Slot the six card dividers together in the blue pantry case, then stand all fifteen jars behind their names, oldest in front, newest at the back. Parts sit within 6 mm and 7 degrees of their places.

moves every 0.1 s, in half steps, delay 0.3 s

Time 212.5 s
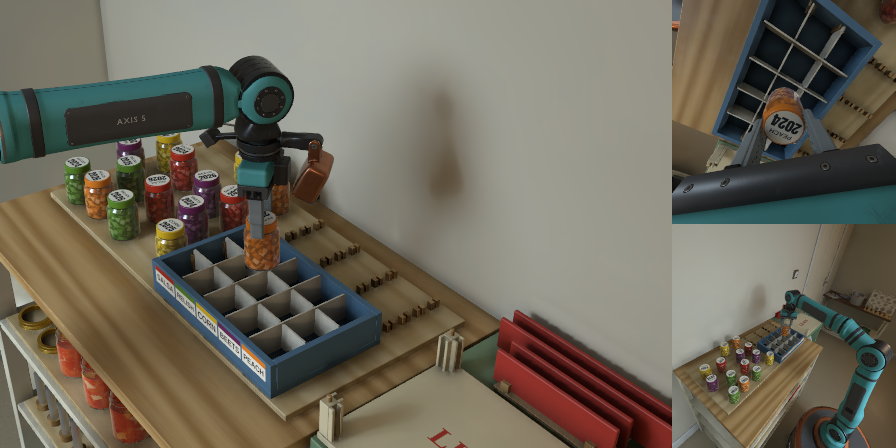C532 R471689550500600501515499599049

R522534390
R516536415
R510526450
hold
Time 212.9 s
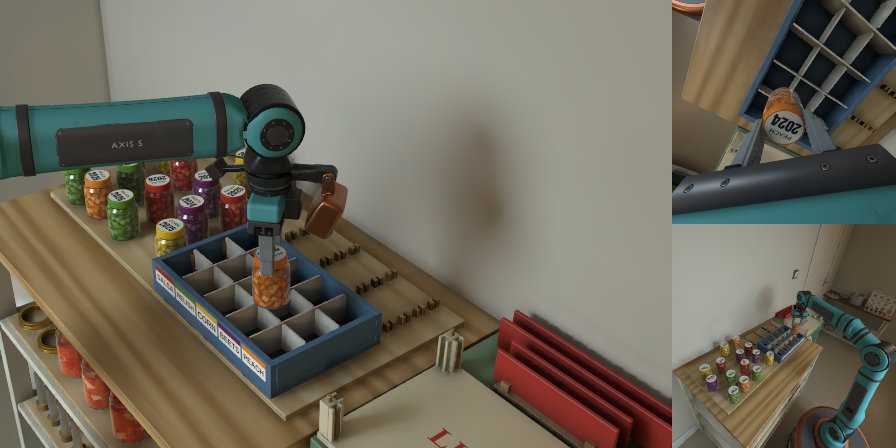C532 R476691527500600500512500599049

hold
R498496498
hold
hold
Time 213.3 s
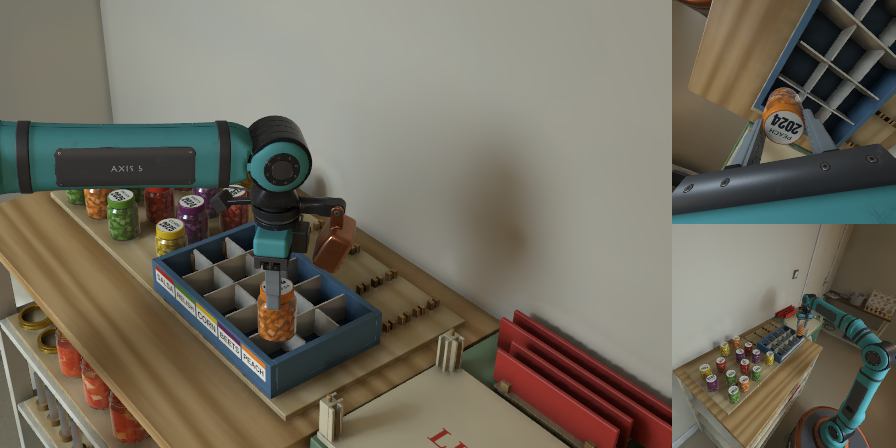C532 R478697516500600500511500599049

hold
hold
R496496502
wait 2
R498496502
hold
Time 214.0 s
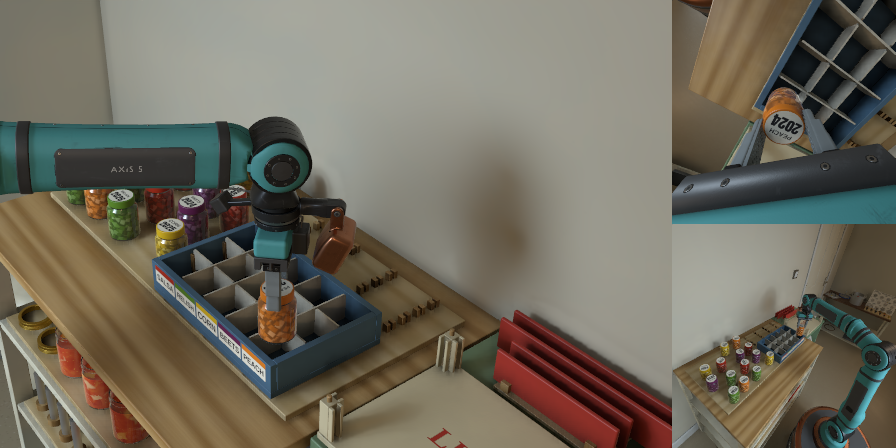C532 R478697516500600500511500599049

hold
hold
R498510500
R498524500
R498544500
